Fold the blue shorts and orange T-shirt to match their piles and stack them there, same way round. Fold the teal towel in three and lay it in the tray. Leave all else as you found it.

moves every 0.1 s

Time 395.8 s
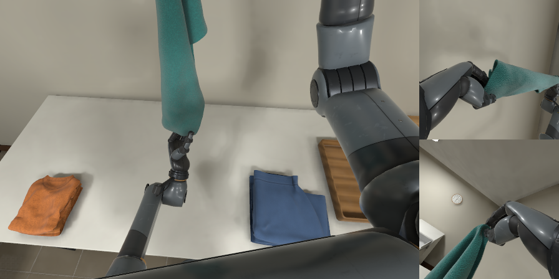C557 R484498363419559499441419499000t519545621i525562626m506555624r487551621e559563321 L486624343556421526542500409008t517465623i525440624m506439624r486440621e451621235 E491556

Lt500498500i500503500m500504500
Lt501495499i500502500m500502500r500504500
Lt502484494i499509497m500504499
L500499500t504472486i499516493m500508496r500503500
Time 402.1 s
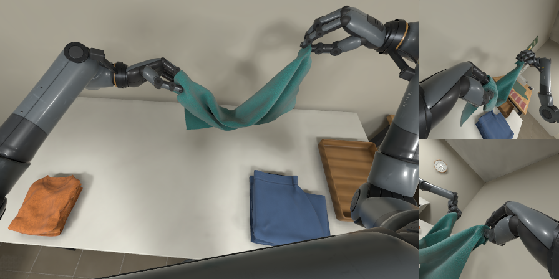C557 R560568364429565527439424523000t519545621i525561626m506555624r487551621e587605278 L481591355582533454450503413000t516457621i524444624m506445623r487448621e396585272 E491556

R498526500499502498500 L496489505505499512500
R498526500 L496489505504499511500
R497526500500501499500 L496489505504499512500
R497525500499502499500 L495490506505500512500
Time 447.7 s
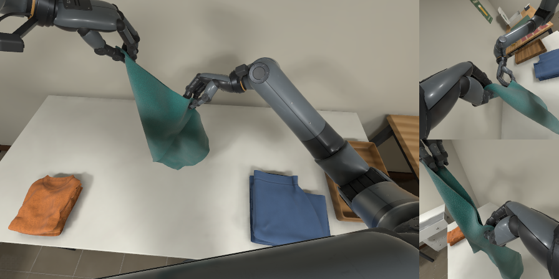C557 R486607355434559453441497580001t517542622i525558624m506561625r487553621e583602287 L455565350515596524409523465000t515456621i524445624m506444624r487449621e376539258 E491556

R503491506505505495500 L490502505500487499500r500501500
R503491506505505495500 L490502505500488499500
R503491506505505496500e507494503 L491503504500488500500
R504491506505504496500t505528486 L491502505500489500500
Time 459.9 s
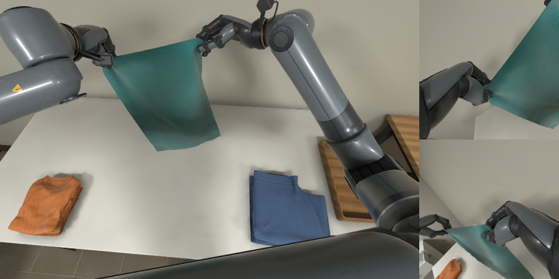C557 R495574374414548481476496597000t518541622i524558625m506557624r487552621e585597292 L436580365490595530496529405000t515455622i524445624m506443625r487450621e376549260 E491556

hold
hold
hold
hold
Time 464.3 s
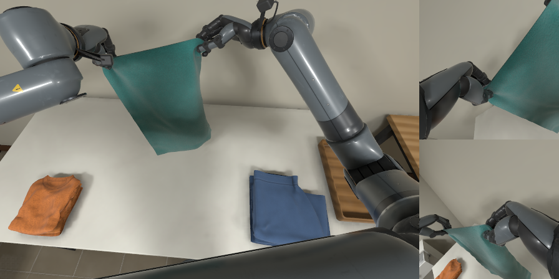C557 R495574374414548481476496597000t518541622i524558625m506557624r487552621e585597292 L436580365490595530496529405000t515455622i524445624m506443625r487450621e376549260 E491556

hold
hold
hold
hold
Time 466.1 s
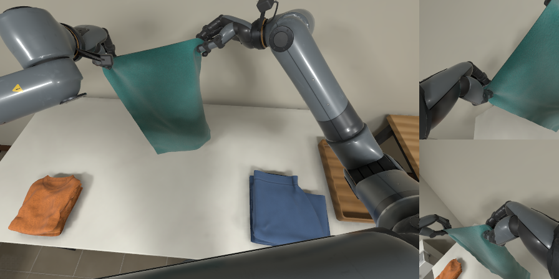C557 R495574374414548481476496597000t518541622i524558625m506557624r487552621e585597292 L436580365490595530496529405000t515455622i524445624m506443625r487450621e376549260 E491556

hold
hold
hold
hold
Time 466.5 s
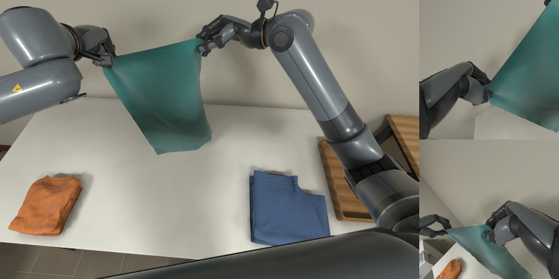C557 R495574374414548481476496597000t518541622i524558625m506557624r487552621e585597292 L436580365490595530496529405000t515455622i524445624m506443625r487450621e376549260 E491556

hold
R500500505502500498500 L499501504
R499501509503501495500t501515494i499488495m500496498 L498501509
R497502511504501493500t503526488i498482492m500492496 L498502512
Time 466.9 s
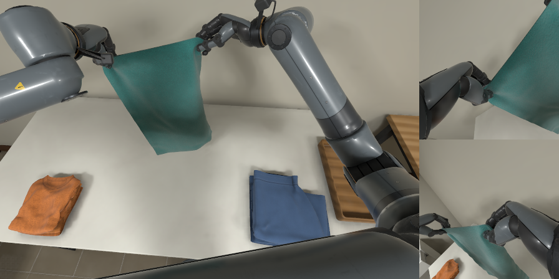C556 R495574376416551482476494597000t518541622i524558625m506557624r487552621e584596294 L435580367490595530496529405000t515455622i524445624m506443625r487450621e377550262 E491556

R497503512505501493500t504529485i498479491m500491496 L498502512
R497503513505501493500 L497502512500499500500
R497504512505501492500t504529485m500491496 L497502513
R497503512505501492500r500499500 L497502513
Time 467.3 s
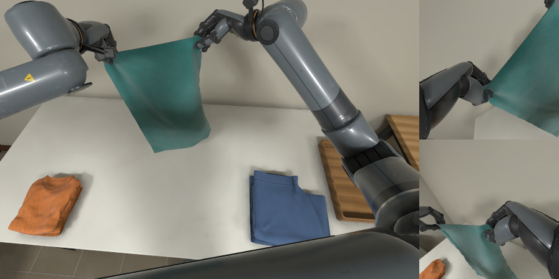C557 R494576381421560487476491597000t518543622i524558625m506556624r487552621e583592298 L434581371490595529496529404000t515455622i524445624m506443625r487450621e378551265 E491556

R497504513505502492500 L498502513
R497504513506502492500i498478490 L497502514500499500500
R496505514506501491500 L497503515
R496505514506501491500 L497503515501499500500
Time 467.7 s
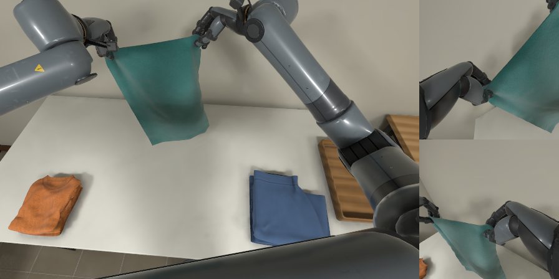C557 R492579388431572494477485596000t518543622i524558625m506557624r487551621e581589302 L433582379490595529497529404000t515455622i524445624m506443625r487450621e381553269 E491556

R496504514506501491500 L497503515
R496505514506501491500 L497503514
R496506514506501491500 L497504514
R496506513506502491500m500490495 L497504514501499500500e506499510
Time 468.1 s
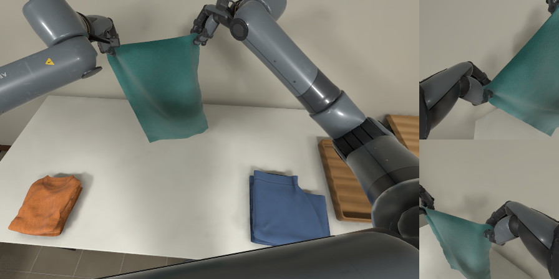C557 R491581394440580501476481595000t518543622i524558625m506557624r487551621e577586306 L432584384489595529498529404000t515455622i524445624m506443625r487450621e383555273 E491556

R496505513506502492500 L498504515e506500509
R497506513506501492500 L497504514
R497506513506501492500 L497504514500499500500
R496506513505501492500 L497504513
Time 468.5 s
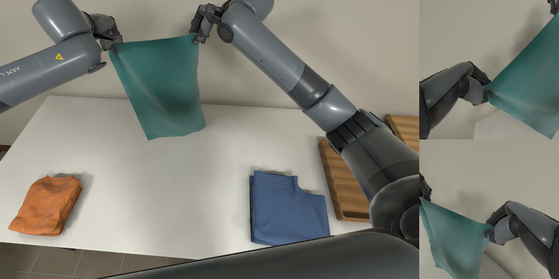C557 R490584401452587510475475593000t518543622i524558625m506557624r487551621e574583309 L430586392489595529499530404000t515455622i524445624m506443625r487450621e386555277 E491556

R496506512505501492500 L498504513
R496506511505501492500 L497504512
R497506511505501493500 L498504511501499500500
R497505510505501494500 L498504510
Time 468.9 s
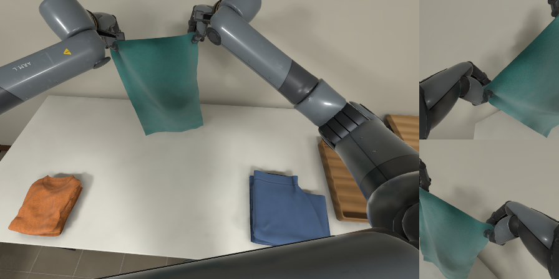C557 R489587407463591518473471592000t518543622i524558625m506557624r487551621e570581312 L429588397489595530500530405000t515455622i524445624m506443625r487450621e389557280 E491556

R497505509504501494500 L499504510
R499503505 L499501506
R500500501501500499500
L500499499
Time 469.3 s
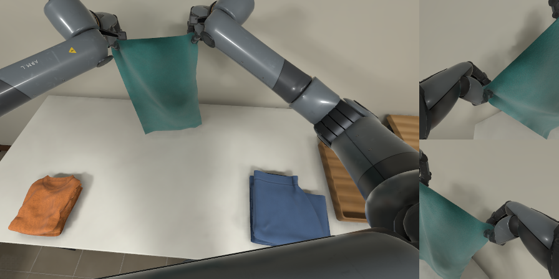C557 R488589409469593521472470591000t518543622i524558625m506557624r487551621e568580313 L429589400489595530500530405000t515455622i524445624m506443625r487450621e391558282 E491556

hold
hold
R500500500
hold
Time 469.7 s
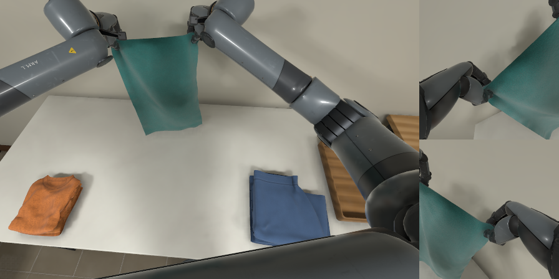C557 R488589409469593521472469591000t518543622i524558625m506557624r487551621e568580313 L429589400488595530500530405000t515455622i524445624m506443625r487450621e390558282 E491556

hold
L500499500
hold
hold
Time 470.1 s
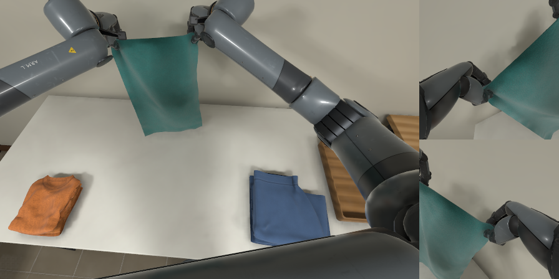C557 R488589409469593521472470591000t518543622i524558625m506557624r487551621e568580313 L429589400488595530500530405000t515455622i524445624m506443625r487450621e391558282 E491556

hold
hold
hold
hold
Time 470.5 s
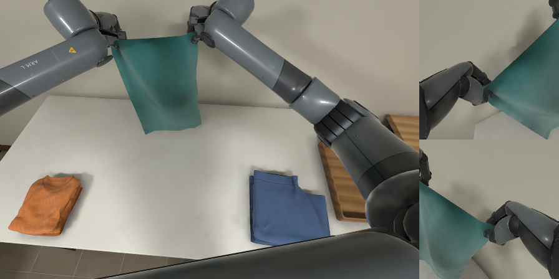C557 R488589409469593521472470591000t518543622i524558625m506557624r487551621e568580313 L429589400488595530500530405000t515455622i524445624m506443625r487450621e391558282 E491556

hold
hold
hold
hold
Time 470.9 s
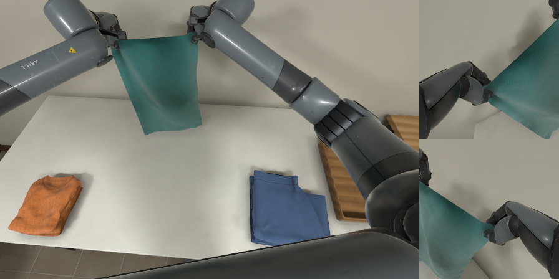C557 R488589409469593521472470591000t518543622i524558625m506557624r487551621e568580313 L429589400488595530500530405000t515455622i524445624m506443625r487450621e390558282 E491556

hold
hold
hold
hold
hold
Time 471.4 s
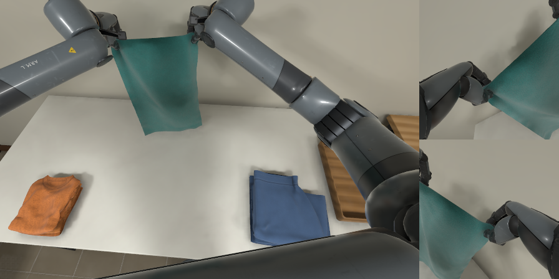C557 R488589409469593521472470591000t518543622i524558625m506557624r487551621e568580313 L429589400488595530500530405000t515455622i524445624m506443625r487450621e391558282 E491556

hold
hold
hold
hold
hold
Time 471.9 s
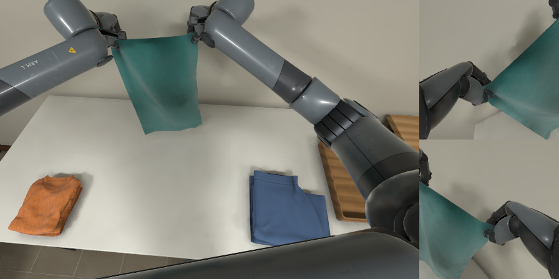C557 R488589409469593521472470591000t518543622i524558625m506557624r487551621e568580313 L429589400488595530500530405000t515455622i524445624m506443625r487450621e391558282 E491556

R501504494501501499500 L502503493
R502508487 L503507487501500500500
R502509484502501499500 L503509484
R502508484502501498500 L502509484501499501500
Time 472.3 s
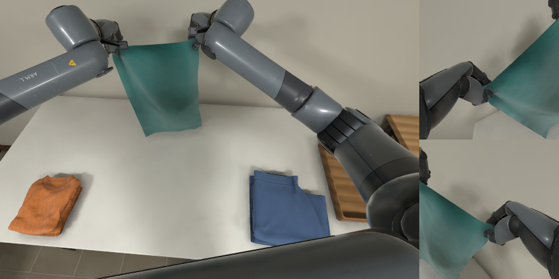C557 R489592404471593524473468591000t518543622i524558625m506557624r487551621e570583310 L430592395488594531500531405000t515455622i524445624m506443625r487450621e388559279 E491556

R502509483 L502509484501499501500
R502510483501500499500 L503510484501500500500
R503510484502500500500 L503510483502500500500
R503510483 L503509482e491502486
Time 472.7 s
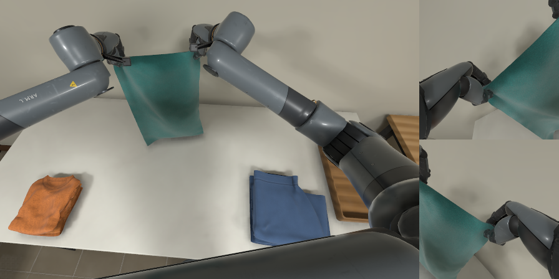C557 R490596397472592526473466590000t518543622i524558625m506557624r487551621e574588306 L431596388488593534500534406000t515455622i524445624m506443625r487450621e385562274 E491556

R503509481501500500500 L503509482501500500500
R503509481502500500500 L503509481501500500500
R503510481 L503510481502500500500
R503511481501500501500 L503511481
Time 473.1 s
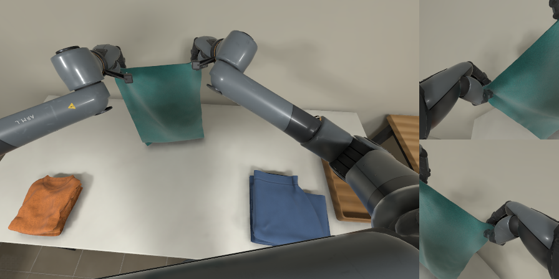C557 R491601389472592528473464589000t518543622i524558625m506557624r487551621e578593300 L432601380488593536500536407000t515455622i524445624m506443625r487450621e382563268 E491556

R503511482502500501500e511509486 L503511481501500501500
R503511482502500500500 L503511481502500501500
R504512481 L504513481
R503514481501500500500 L503513481501500500500
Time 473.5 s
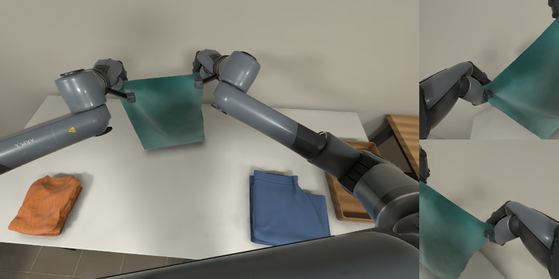C557 R492606381471591530473462588000t518543622i524558625m506557624r487551621e582597294 L434606372487592538500538408000t515455622i524445624m506443625r487450621e380566262 E491556

R503514481502500500500 L503514481502500500500
R503514481502500500500 L503514482e497505488
R503515481 L503515482501500500500e497503489
R503515481501500501500 L503515481501500500500e497504488
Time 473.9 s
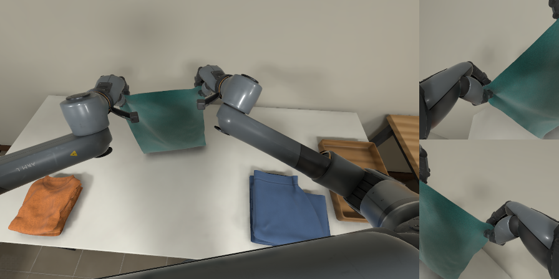C557 R494612373471590533473459587000t518543622i524558625m506557624r487551621e585602286 L435613363487591540500541409000t515455622i524445624m506443625r487450621e378568257 E491556

R503516482502500501500 L503516481502500501500e498506488
R503516481502500500500 L503515481
R503516481502500500500 L503516481501500500500
R503515481 L503516481502500500500
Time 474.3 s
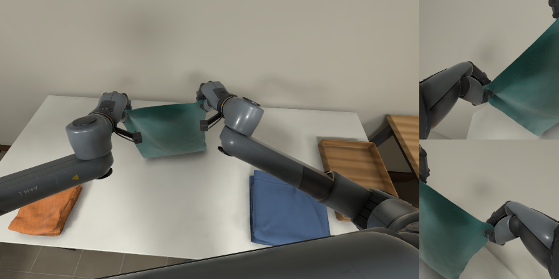C557 R495619364470589536473457586000t518543622i524558625m506557624r487551621e587606276 L436619355486589543500543410000t515455622i524445624m506444625r487450621e377571251 E491556

R503515481501500500500 L503516481
R502516481501500500500 L503516481501500500500
R503517481501500500500 L502516481
R503517481 L502516481501500500500
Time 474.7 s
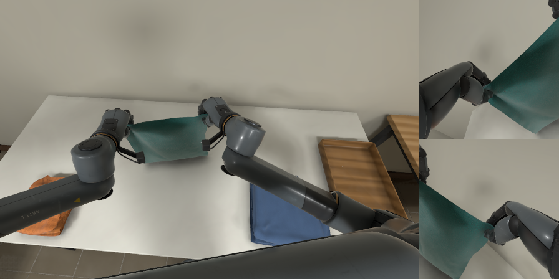C557 R496626357470588537473455585000t518543622i524558625m506557624r487551621e589609266 L437626348486589544499544410000t515455622i524445624m506444625r487450621e377575245 E491556

R503517481501500501500 L503517482
R503516482e504503478 L503517482501500500500e501506491
R503517482501500500500e503502479 L503517481e501505491
R503517482502500500500e502502478 L503517482501499501500e501506490
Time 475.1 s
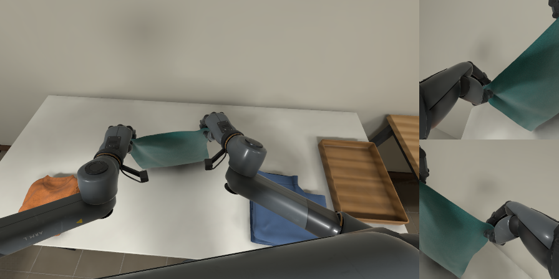C557 R497633349470587538474454585000t518543622i524558625m506557624r487551621e590611256 L438633340486588545499546411000t515455622i524445624m506444625r487450621e377577240 E491556

R503517482e500502476 L503517482
R503517482501500500500e499502476 L503517482501500500500
R503517482 L502516482
R502517482 L502516482501500500500
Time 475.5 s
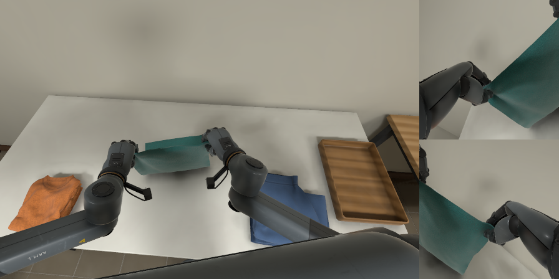C557 R499642340470587540474452584000t518543622i524558625m506557624r487551621e589612246 L440642331486587547499547412000t515455622i524445624m506444625r487450621e378580236 E491556

R503516483 L503516483
R503516484 L503516483
R503516484 L502516484
R503516483 L502516484
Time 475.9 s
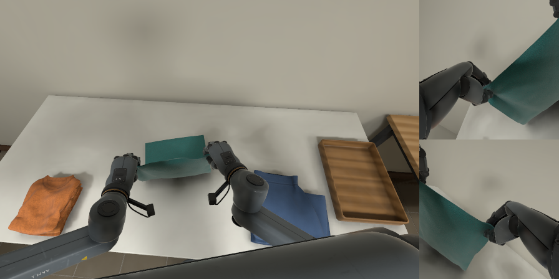C557 R500649332470587540474452584000t518543622i524558625m506557624r487551621e588612236 L441649323485587547499548412000t515455622i524445624m506444625r487450621e379583231 E491556

R503515484 L502516483
R502515484 L502515484499500500500
R502515484 L503515484e502503496
R503515485e495498482 L503515485e502503497
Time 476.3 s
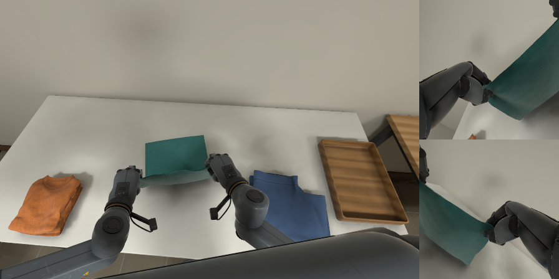C557 R501655326470587540474453584000t518543622i524558625m506557624r487551621e585611226 L442655317486587547499547412000t515455622i524445624m506444625r487450621e381585229 E491556

R503515486 L502514485
R502514486 L502514485
R502513486 L502514486
R502514485 L502514486
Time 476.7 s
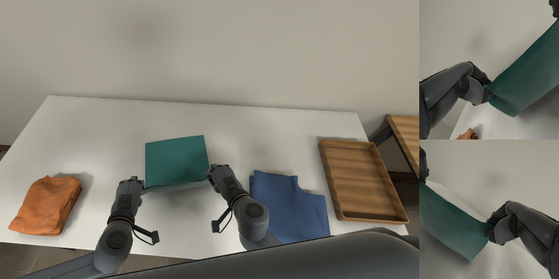C557 R502662319470587540474452584000t518543622i524558625m506557624r487551621e581610218 L443662310486587547499547412000t515455622i524445624m506444625r487450621e382587226 E491556

R503514486 L502514486
R502513487499500500500 L502513486499500500500
R502513487 L502512487
R503513488 L502512488
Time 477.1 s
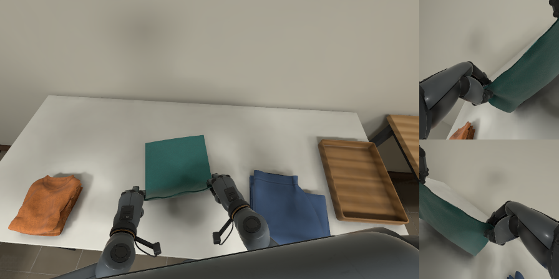C557 R502667314470587539474453584000t518543622i524558625m506557624r487551621e581608214 L444667304486588546499547411000t515455622i524445624m506444625r487450621e383589224 E491556

R503512488 L502512488
R502511489 L502511489
R501506493 L501507493
hold
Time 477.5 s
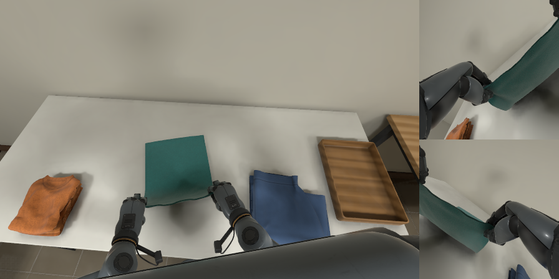C557 R503671309470587539474453584000t518543622i524558625m506557624r487551621e585607217 L444671300486588546499547411000t515455622i524445624m506444625r487450621e384590222 E491556

hold
hold
hold
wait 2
R500500500
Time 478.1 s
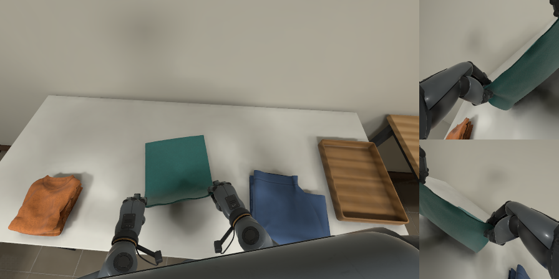C557 R503671309470587539474453584000t518543622i524558625m506557624r487551621e586607217 L444671300486588546499546411000t515455622i524445624m506444625r487450621e385590222 E491556

R500500501
R499502504497500499500 L499501503497500499500
R499502507494500498500 L499502507494500499500
R499500510494501498500 L498502509493500499500e497497509
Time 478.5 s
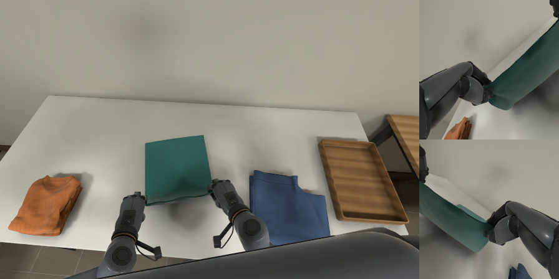C557 R503672311471590534473459587000t518543622i524558625m506557624r487551621e579608212 L444672302486590541500541409000t515455622i524445624m506444625r487450621e384590223 E491556

R497501509494501498500e480505497 L497503508493500498500
R496503509493500498500e502507515 L498503509492500498500
R498504509491499498500e520507530 L499503511492500499500
R500505510491500497500e523506536 L499503511491500499500
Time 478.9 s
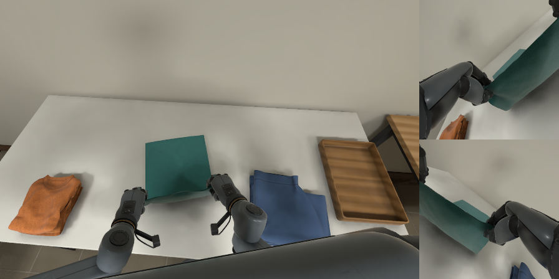C557 R502673315474594523472470591000t518543622i524558625m506557624r487551621e579611218 L443674306489595530500530405000t515455622i524445624m506444625r487450621e383589227 E491556

R499505510491500497500 L499504511491500499500
R498505510491500497500 L498504511491500498500
R497505511491500498500 L498504511491500498500
R497505512491500498500 L497505512491500499500
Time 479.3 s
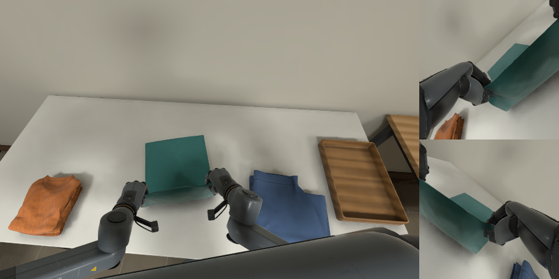C557 R501676319477597512472481594000t518543622i524558625m506557624r487551621e584613232 L442676310491598518501518402000t515455622i524445624m506443625r487450621e383588231 E491556

R497506512490500498500 L498506513491500499500
R498507513490500498500 L499506513491500498500
R498507514490500499500 L499506514490499498500
R498507514490500499500 L498507514490499499500
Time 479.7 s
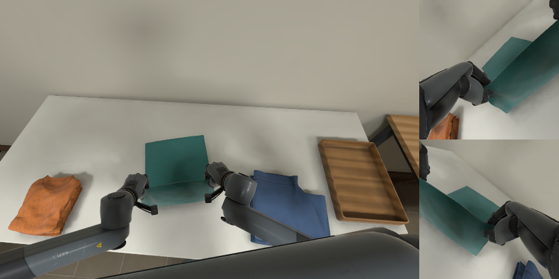C557 R500679325479598496471498596000t518543622i524558625m506556624r487551621e584614245 L441679316493600501502502400000t515455622i524445624m506443625r487450621e383588238 E491556

R498508514490500498500 L498508514490500499500
R498508514490500498500 L498509513490500498500
R498509514490500499500 L498510514490500498500
R498510514490500499500 L498510514490500498500
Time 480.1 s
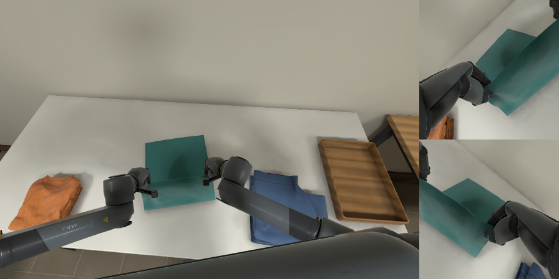C557 R500683330482596481471514595000t518543622i524558625m506556624r487551621e582615257 L441683322495599486501486401000t515455621i524445624m506443625r487450621e385588247 E491556

R498510514491500498500 L498510514491500498500
R498511514491500498500 L497511513491500499500
R498512514491500498500 L498512513491500499500e509499524
R497512514492500499500 L498513513491500499500
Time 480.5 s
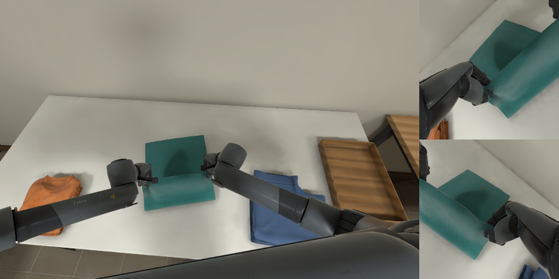C557 R499688336484593467472528592000t517543622i524558625m506556624r487551621e577614268 L440688327497596472501472404000t515455621i524445624m506443625r487450621e388588257 E491556

R497513513492500499500 L498513513491500498500
R499513512491500499500 L499513512492500498500
R498513511492500499500 L499512512492500499500
R498513511492500498500 L498513511492500499500
